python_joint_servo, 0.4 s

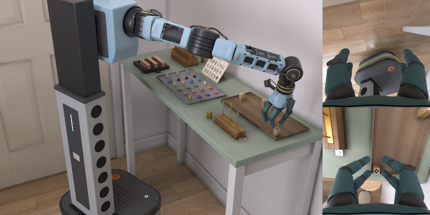R joints 78 99 -101 51 116 -81 -37, 235 -712 884, 6 20 -98, 96 -27 0, 24, tips 19 -20 131, 19 20 131, -19 20 131, -19 -20 131. L joints 15 49 -102 63 -155 15 44, 145 377 465, 0 0 -100, 87 -49 0, 112, tips 19 66 131, 19 -66 131, -19 -66 131, -19 66 131. Torso joints 693. Base. Camera -977 -1303 1626, 64 61 -47, 69 -73 -1
right.servo_j([1.370, 1.722, -1.770, 0.884, 2.030, -1.405, -0.647])
right.gripper.move(0.024)
right.move_thumb(0.019, -0.020, 0.131)
right.move_index(0.019, 0.020, 0.131)
right.move_middle(-0.019, 0.020, 0.131)
right.move_ring(-0.019, -0.020, 0.131)
left.servo_j([0.267, 0.850, -1.780, 1.108, -2.707, 0.258, 0.774])
left.gripper.move(0.112)
left.move_thumb(0.019, 0.066, 0.131)
left.move_index(0.019, -0.066, 0.131)
left.move_middle(-0.019, -0.066, 0.131)
left.move_ring(-0.019, 0.066, 0.131)
torso.move(0.693)
base.move(0.000, 0.000, 0.000)

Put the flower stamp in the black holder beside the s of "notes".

right.servo_j([1.345, 1.679, -1.841, 0.831, 2.110, -1.358, -0.694])
right.move_middle(-0.019, 0.020, 0.130)
